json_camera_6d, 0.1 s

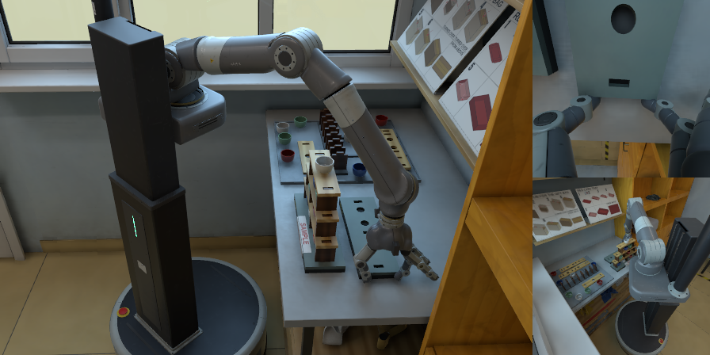R 311 258 1354, 1 85 53, 100 -5 5, 62, tips 0 -44 176, 30 123 158, 0 41 178, -30 125 157. Base. Camera 1015, 1 -82 -58
{"arm": {"position": [0.311, 0.258, 1.354], "rotation": [-0.068, -0.529, 0.846, 0.998, -0.046, 0.052], "gripper": 0.062, "thumb": [0.000, -0.044, 0.176], "index": [0.030, 0.123, 0.158], "middle": [0.000, 0.041, 0.178], "ring": [-0.030, 0.125, 0.157]}, "base": [0.000, 0.000, 0.000]}

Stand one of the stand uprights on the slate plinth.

{"arm": {"position": [0.310, 0.244, 1.374], "rotation": [-0.065, -0.535, 0.843, 0.998, -0.040, 0.052], "gripper": 0.062, "thumb": [0.000, -0.044, 0.176], "index": [0.030, 0.124, 0.157], "middle": [0.000, 0.042, 0.179], "ring": [-0.030, 0.125, 0.157]}, "base": [0.000, 0.000, 0.000]}
